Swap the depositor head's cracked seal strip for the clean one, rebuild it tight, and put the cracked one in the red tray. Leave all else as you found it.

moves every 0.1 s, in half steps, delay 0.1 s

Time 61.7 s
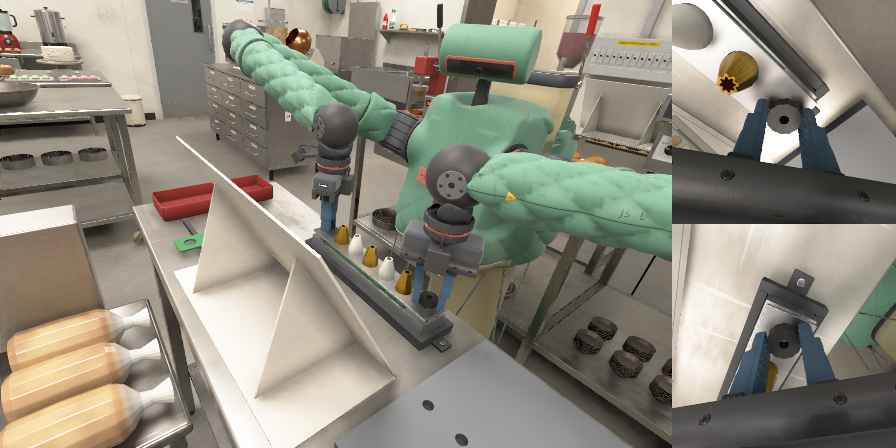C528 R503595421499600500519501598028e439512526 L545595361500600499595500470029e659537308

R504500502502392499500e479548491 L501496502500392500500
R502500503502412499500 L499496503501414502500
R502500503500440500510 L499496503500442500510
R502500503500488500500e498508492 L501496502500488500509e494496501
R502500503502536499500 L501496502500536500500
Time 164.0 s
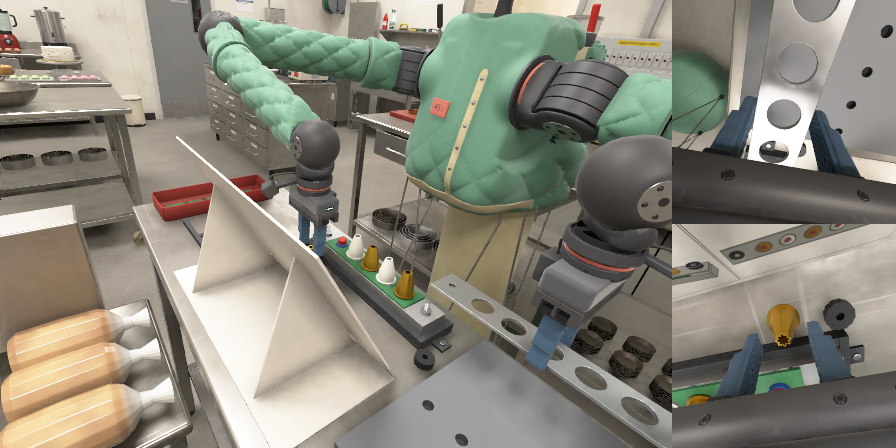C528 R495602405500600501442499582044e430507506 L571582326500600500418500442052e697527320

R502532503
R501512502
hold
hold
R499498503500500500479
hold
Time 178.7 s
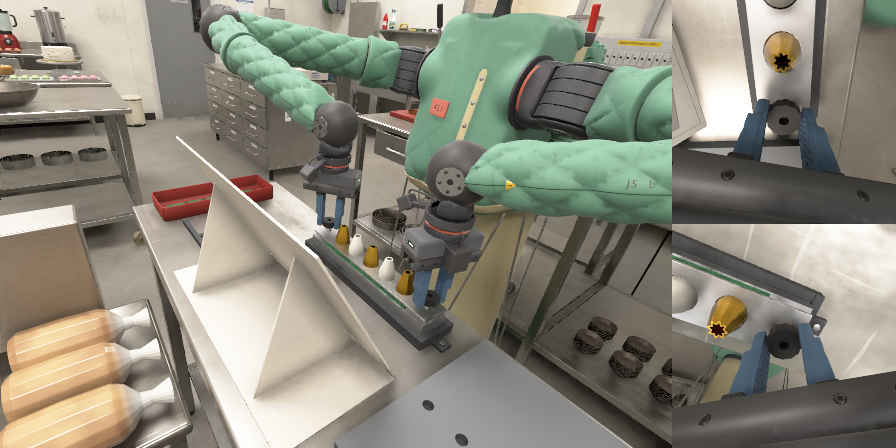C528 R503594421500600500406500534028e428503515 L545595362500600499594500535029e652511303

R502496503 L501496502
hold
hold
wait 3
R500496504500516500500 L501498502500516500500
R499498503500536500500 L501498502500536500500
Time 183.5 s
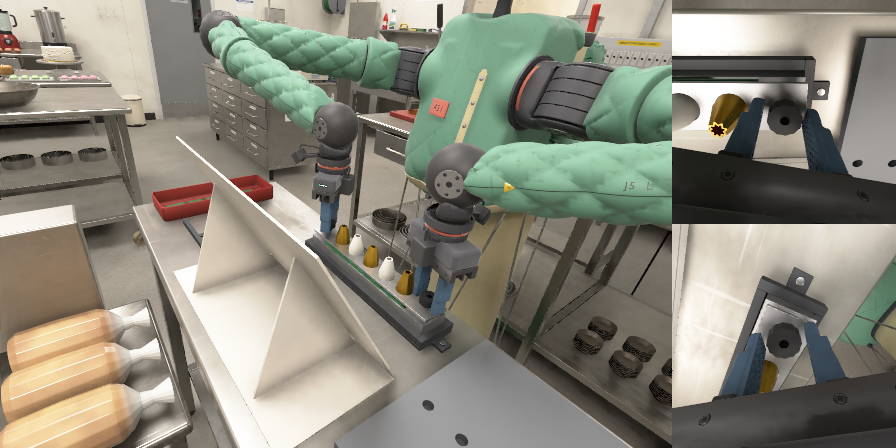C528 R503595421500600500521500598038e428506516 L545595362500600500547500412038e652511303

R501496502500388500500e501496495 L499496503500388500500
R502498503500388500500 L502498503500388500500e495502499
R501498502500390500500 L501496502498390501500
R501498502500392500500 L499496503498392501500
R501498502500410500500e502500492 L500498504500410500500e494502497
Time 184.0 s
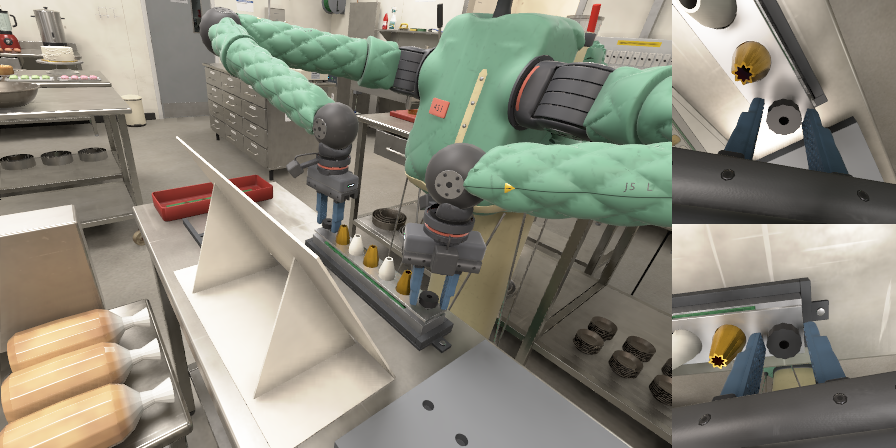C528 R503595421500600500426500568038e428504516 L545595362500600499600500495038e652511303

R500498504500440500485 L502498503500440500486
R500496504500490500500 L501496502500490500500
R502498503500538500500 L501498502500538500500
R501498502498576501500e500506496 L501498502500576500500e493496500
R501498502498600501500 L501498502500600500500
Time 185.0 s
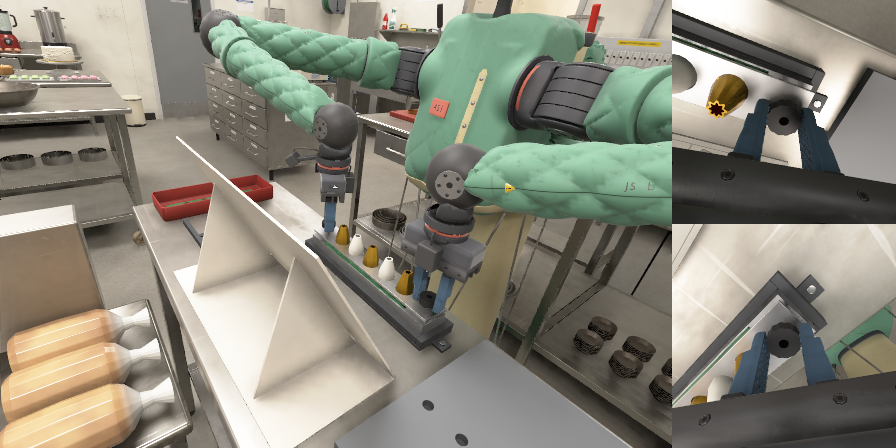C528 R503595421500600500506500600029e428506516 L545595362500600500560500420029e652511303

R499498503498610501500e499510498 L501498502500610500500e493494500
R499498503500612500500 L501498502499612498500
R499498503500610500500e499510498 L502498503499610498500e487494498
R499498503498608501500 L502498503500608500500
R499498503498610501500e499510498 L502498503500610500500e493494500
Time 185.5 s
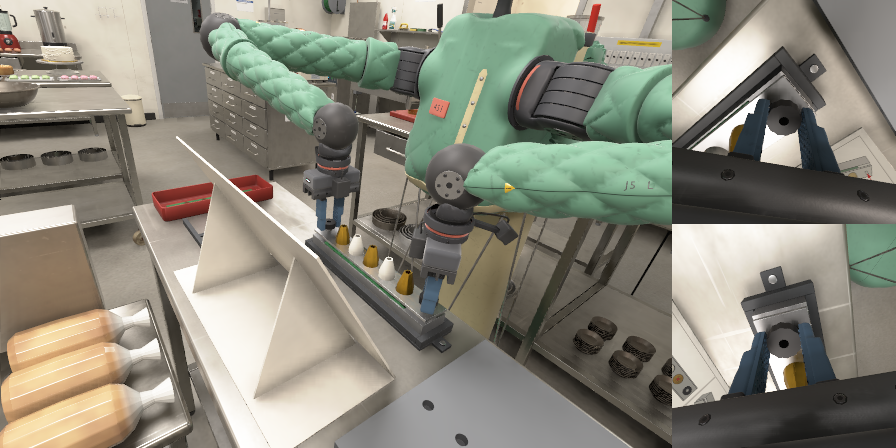C528 R503595421500600500589500545029e428508516 L545595362500600500460500408029e652510303

R501498502498610501500 L502498503499610498500
R500498504498612501500e498512501 L502498503499612498500
R500498504498612501500 L502498503500612500500
R502498503500608500500e500510496 L502498503500608500500e493494500
R502498503500610500500 L502498503499610498500
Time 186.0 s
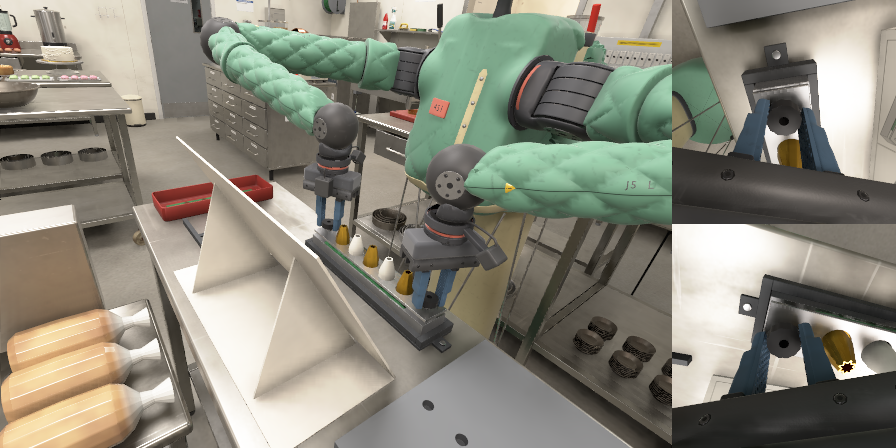C528 R503595421500600500584500446029e427510517 L545595362500600500401500488029e652509303

R502498503500612500500 L502498503499612498500
R502498503500612500500e498514501 L502498503500612500500e488496500
R502498503500608500500 L502498503500608500500
R501498502500586500500e500510496 L502498503499586498500
R501498502499564498500 L502498503499564498500
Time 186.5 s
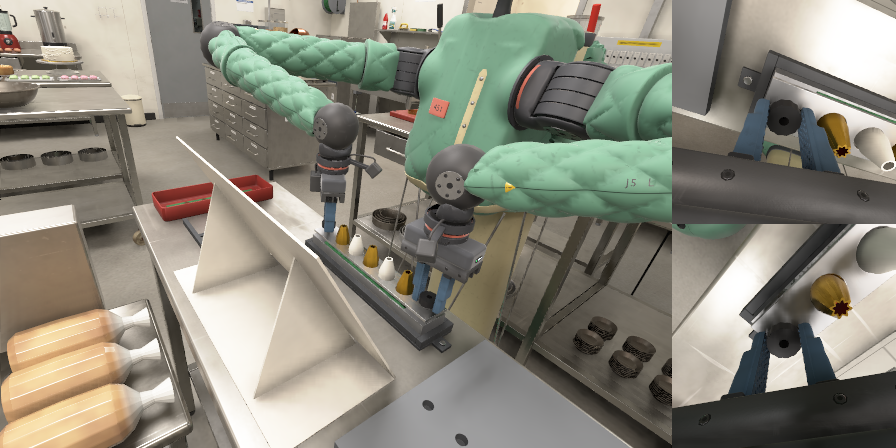C528 R503595421499600500498500400029e427512517 L545595362500600500437500578029e652508303

R501498502500534500500 L502498503500534500500
hold
hold
hold
hold
R501498502500478500510 L502498503500476500510
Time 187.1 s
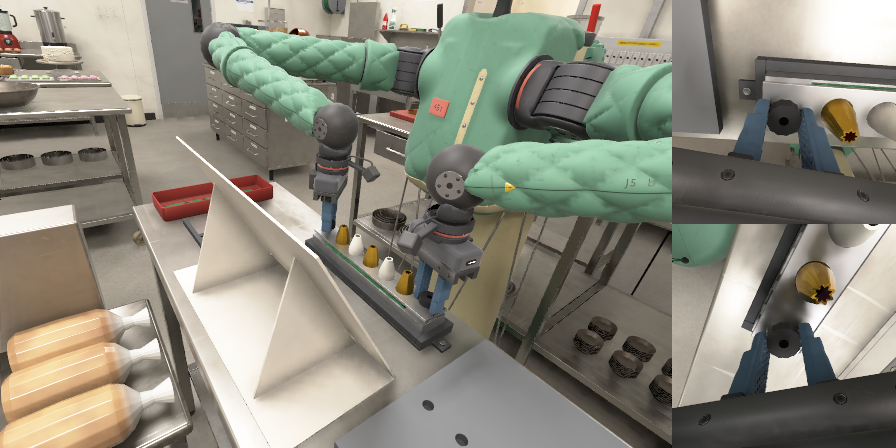C528 R503595421500600500477500403029e427513517 L545595362500600500456500590029e652508303

R501498502500450500509e502498496 L502498503500450500509e486496499
R501498502500420500500 L501496502500420500500
R502498503500400500500e501496495 L499496503500398500500
R502498503500392500500 L499498503500390500500
R499498503500392500500e501494497 L499496503500392500500
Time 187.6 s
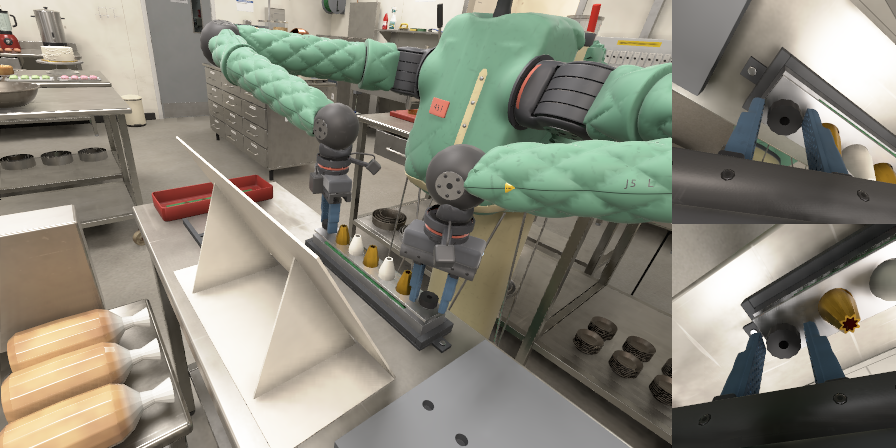C528 R503595421499600500540500408038e427511517 L545595362500600500410500544038e652508303

R499498503500388500500 L501496502500388500500e493502500
R501496502500386500500 L502496503500388500500
R502496503500388500500e501496497 L502496503498390501500e492500498
R502498503500390500500 L501498502498390501500
R501498502500388500500e501496497 L499498503500388500500e491502496
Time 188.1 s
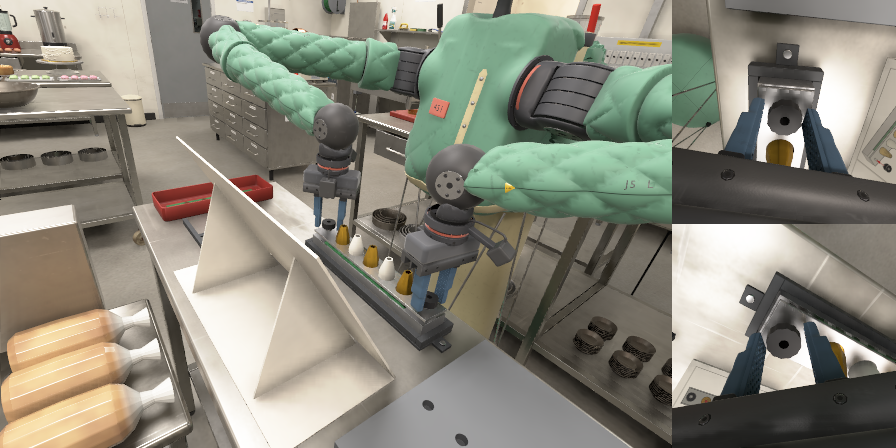C528 R503595421499600500599501490038e428509516 L545595362500600499417499445038e652509303

R501498502500390500500 L501498502500388500500
R499498503500390500500e501496497 L501496502500390500500e495502499
R500498504500388500500 L500496504500390500500
R502496503500388500500 L500496504500388500500e492502498
R501496502500388500500 L499498503498388501500
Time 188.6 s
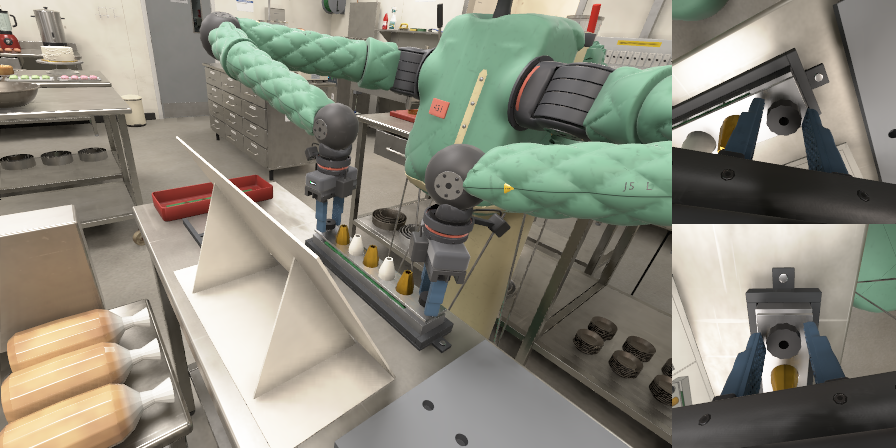C528 R503595421500600500559500581038e428507516 L545595362500600500506500400038e652510303

R499498503500390500500e501496495 L501498502498388501500e495502499
R499500503500390500500 L502498503501390502500
R501496502500390500500e501496495 L502496503501392502500e496502500
R501496502500390500500 L502496503500390500500
R501498502500390500500 L499496503500390500500
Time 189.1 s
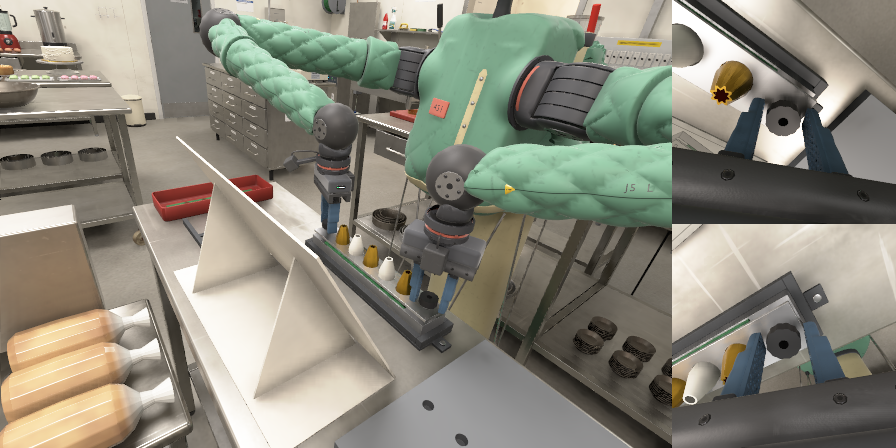C528 R503595421500600500459500591038e428505516 L545595362500600500590500456038e652511303

R501500502500394500500e501498495 L499498503500392500500e489502497
R501498502500412500500 L501498502498412501500
R500496504500440500486 L501496502498440501486
R500498504500490500500 L502496503500490500500
R501498502500538500500 L500496504500538500500
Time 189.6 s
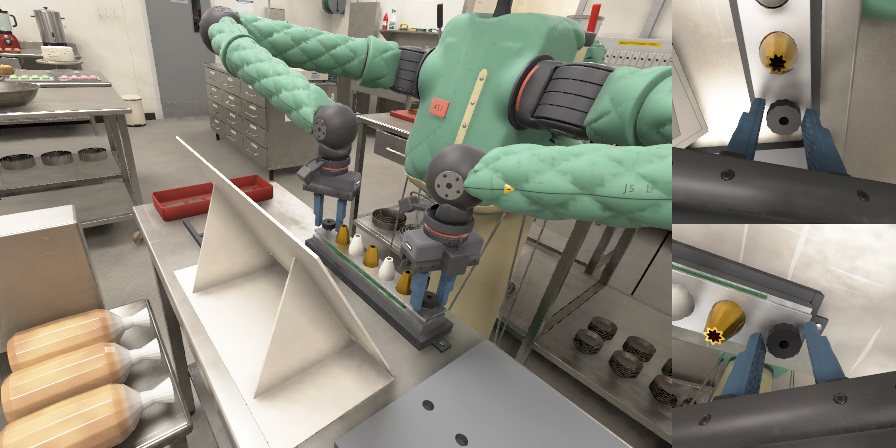C528 R503595421500600500408500538032e428504516 L545595361500600499595500530029e652512303

R501498502500576500500e500506496 L502498503500576500500e493494500
R501498502498598501500 L502498503500600500500
R501498502498608501495 L502498503500608500494
R501498502500612500500e499510498 L502498503499612498500e491496496
R501498502500612500500 L502498503499612498500
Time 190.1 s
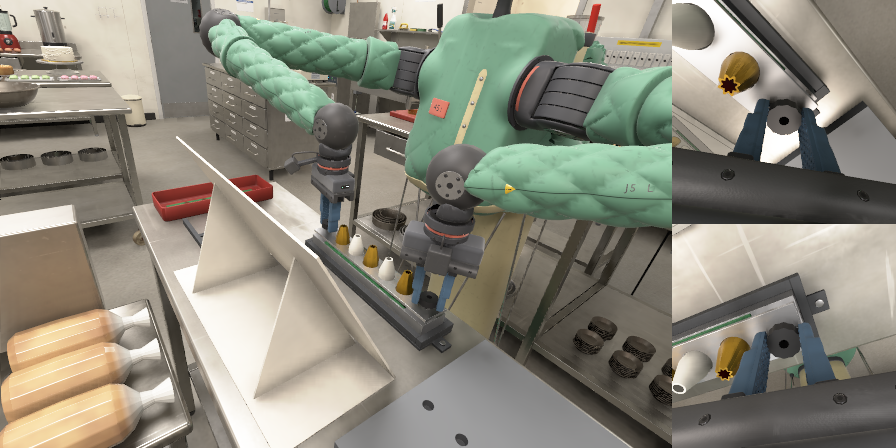C528 R503595421500600500464500593028e428505516 L545595362500600499588500452029e653512303

R499498503500610500500 L502498503499612498500e487494498
R501498502500610500500 L502498503499612498500
R501498502498612501500e499510498 L502498503499612498500e486494499
R501498502498612501500 L502498503499612498500
R501498502500612500500e500512500 L502498503499614498500e485494497
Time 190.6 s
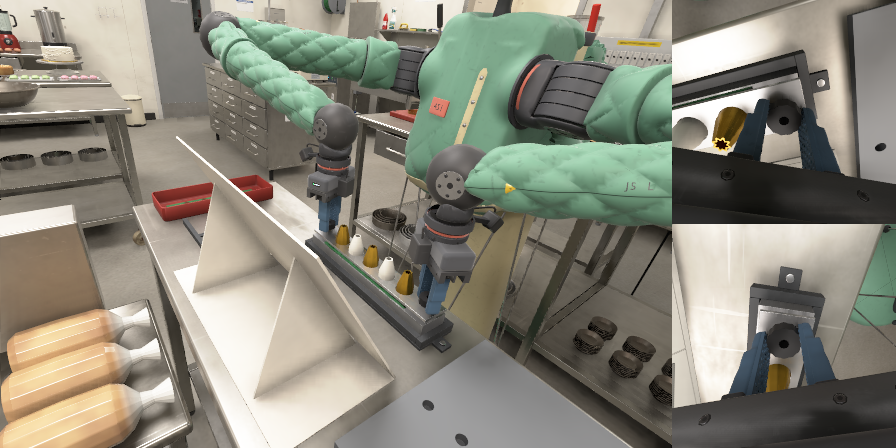C528 R503595421500600500563500578028e428507516 L545595362499600500502500400029e652510303

R501498502498610501500 L502498503499612498500
R501498502498610501500e499510498 L501498502499610498500
R501498502498610501500 L501498502499610498500
R502498503498612501500e500512500 L501498502499612498500e485492497
R502498503498612501500 L501498502500612500500
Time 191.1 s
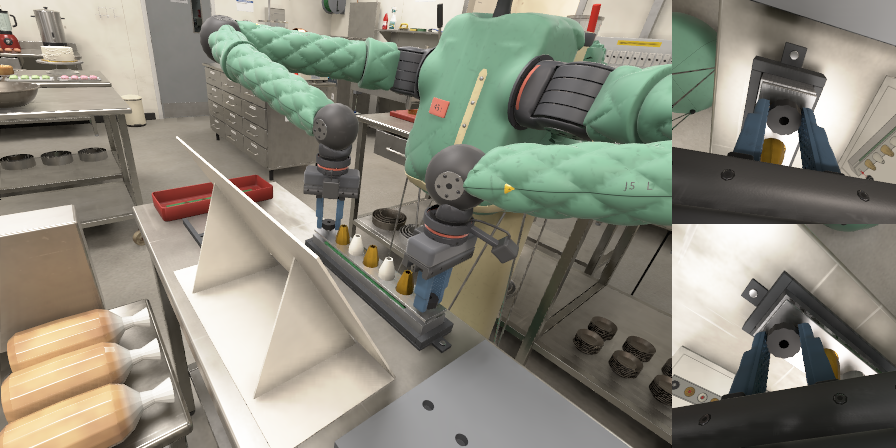C528 R503595421500600500599500485028e428509516 L545595362500600500414500448029e652510303

R502498503500610500500e499512498 L501498502500612500500e488494500
R502498503500610500500 L501498502499610498500
R502498503500610500500e499512498 L501498502500608500500
R502498503499610498500 L501498502500610500500e488492500
R502498503500608500500 L501498502500608500500
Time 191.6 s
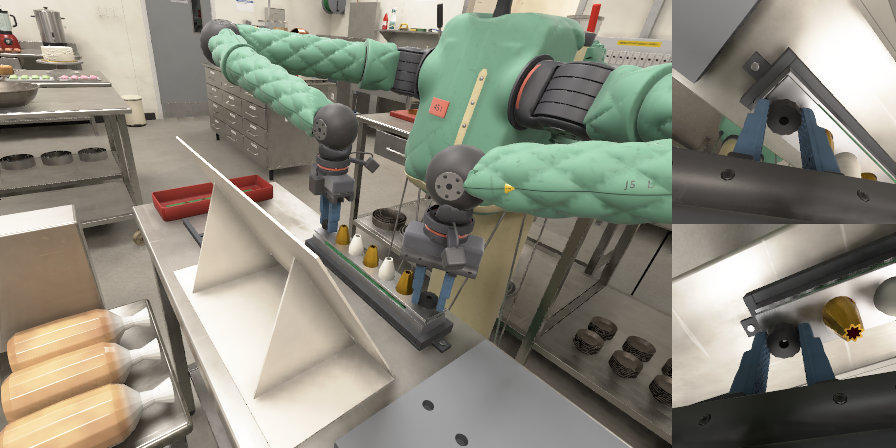C528 R503595421500600500535500406028e427511517 L545596362500600500413500549029e652509303

R502498503500586500500 L501498502500586500500
R501498502498560501510 L501498502498560501510
R501498502500512500500e499502498 L501498502498512501509
R501498502500464500500 L501498502500464500500
R501498502500424500500 L499496503500424500500e486496499
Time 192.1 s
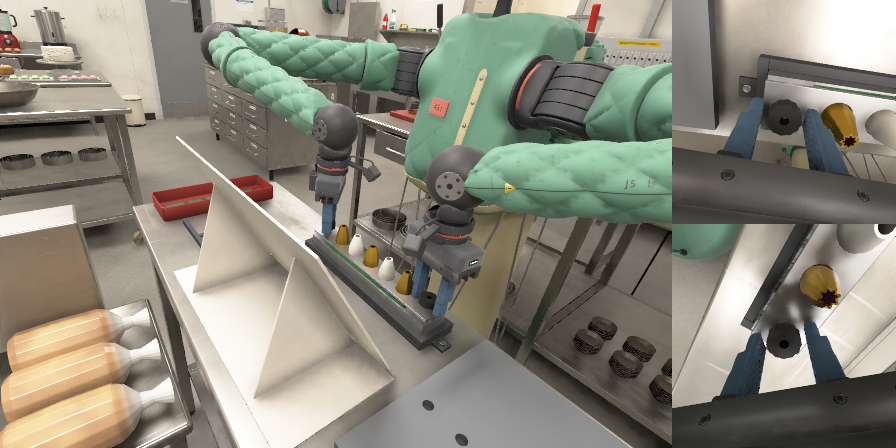C528 R503595421500600500488500401038e427513517 L545596362500600500445500584038e652508303

R502498503500400500500 L500496504500400500500
R500496504500392500500e501494497 L500496504500392500500
R500498504500388500500 L502498503500388500500e490500499
R501498502500388500500 L501496502498390501500
R501498502500390500500e499496498 L501496502498390501500
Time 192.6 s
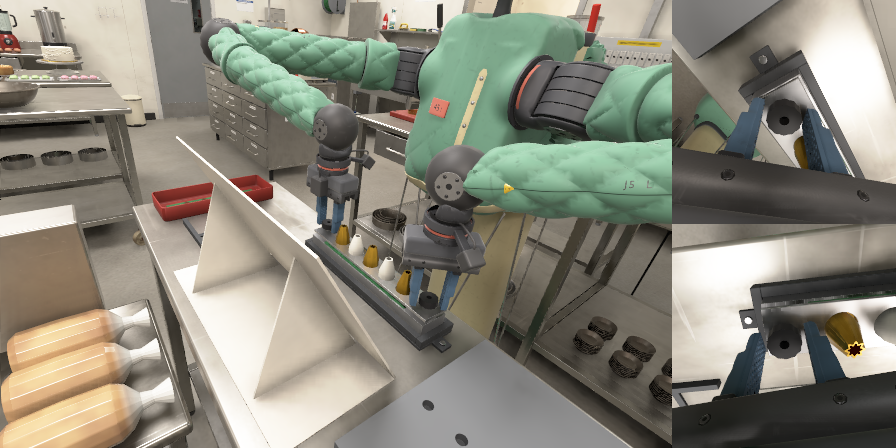C528 R503595421500600500575501433038e427510517 L545596362500600500400500503038e651509303

R501498502500390500500 L501498502500390500500e495506499
R501496502500392500500 L501498502500392500500
R501496502500388500500e501496497 L500496504500388500500e491500496
R499498503500390500500 L500496504500390500500
R502498503500390500500e501496497 L501498502500390500500e494500497
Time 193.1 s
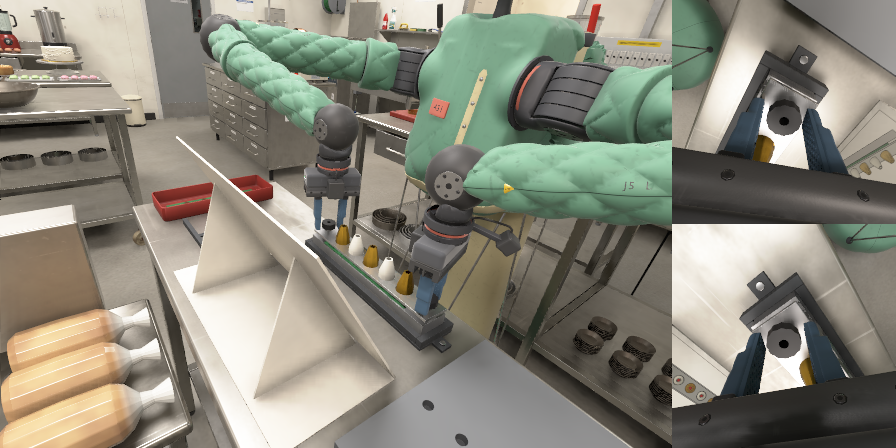C528 R503595421499600500595501531038e428508516 L545595362500600499446500416038e652510303

R502498503500388500500 L501498502500388500500
R501496502500388500500e501496495 L499496503499388503500
R499498503500390500500 L500498504498390501500
R499498503500390500500e501496497 L502498503500390500500e490502499
R499498503500388500500 L501498502500388500500
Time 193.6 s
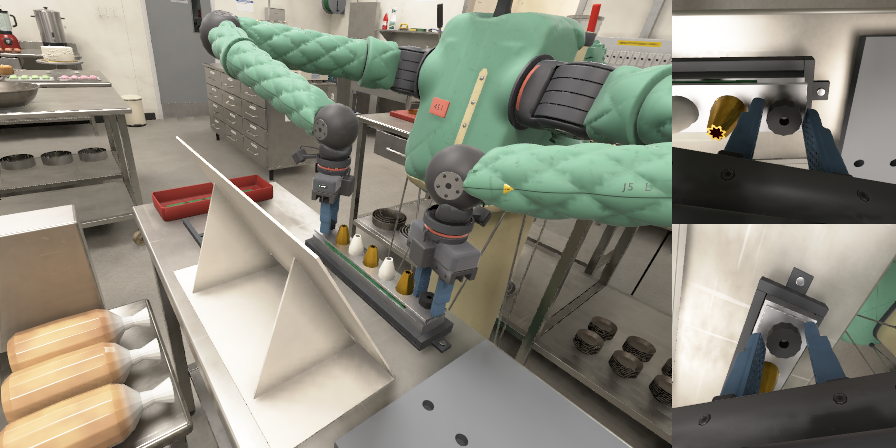C528 R503595421500600500521500598038e428506516 L545596362500600499547499412038e652511303

R501496502500390500500 L501496502501390502500e494500501
R502498503500390500500 L502496503501390502500
R502496503500390500500e501496495 L499496503498390501500
R501498502500394500500 L500498504500394500500
R501498502500414500500 L499496503500414500500
